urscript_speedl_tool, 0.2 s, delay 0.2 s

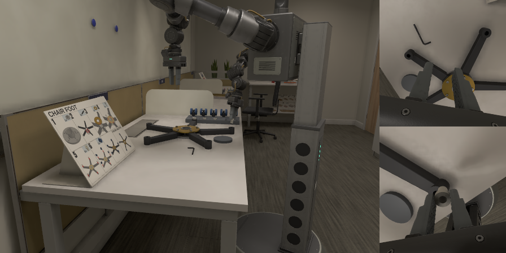R 262 336 1616, -18 97 -19, 67 26 70, 22. L -71 98 1295, 0 100 0, -75 0 66, 30. Base. Camera 429, 0 24 97, 100 0 0

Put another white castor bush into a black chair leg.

speedl(in_tool([0.002, -0.002, 0.001, 0.00, 0.00, 0.00]), a=5) # right
rq_move(254) # right
speedl(in_tool([0.000, 0.000, 0.000, 0.00, 0.00, 0.00]), a=5) # left
rq_move(186) # left
set_base([0.000, 0.000, 0.00])
